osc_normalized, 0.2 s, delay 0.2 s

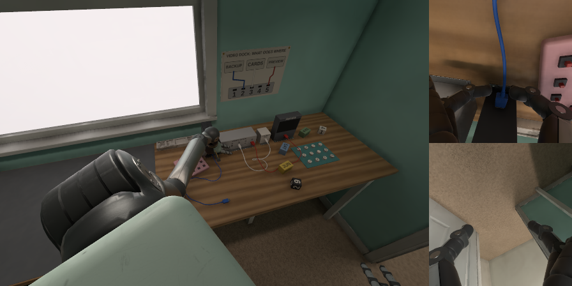R 466 -224 899, 35 -8 -93, 74 64 22, 85, tips 0 -52 145, 23 102 129, 0 50 147, -23 102 129. L 538 590 789, 20 20 -96, -91 41 -11, 23, tips 0 21 129, 23 -102 130, 0 -20 130, -23 -102 129. Base. Head 50 44. Camera 106 65 1554, 46 55 -70, 77 -64 0

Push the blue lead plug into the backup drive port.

[0.000, 0.000, 0.000, 0.000, 0.000, 0.000, -0.35, 0.000, 0.000, 0.000, 0.000, 0.000, 0.000, 0.000, 0.000, 0.000, 0.000, 0.000, 0.000, -0.002, 0.002, 0.001, 0.004, 0.004, -0.013, 0.83, 0.000, -0.007, 0.000, 0.000, 0.000, 0.000, 0.000, 0.020, 0.000, 0.000, 0.000, 0.000, 0.000, 0.000, 0.000, 0.000, 0.000]
